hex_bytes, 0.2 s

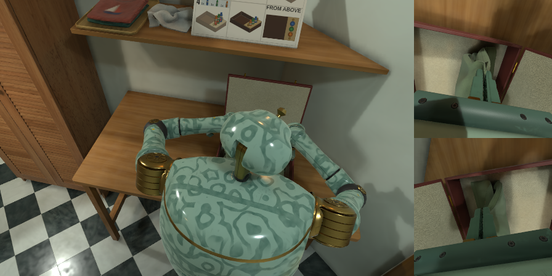R 354 1009 804, 6 95 30, -14 30 -94, 4. L 113 1009 854, 6 96 28, 22 -29 93, 4. Base. Camera 1184, 1 75 66, 100 -1 0

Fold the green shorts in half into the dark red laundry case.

7EE8E5872800800800FFF7FA70A872800800800FFF800800800
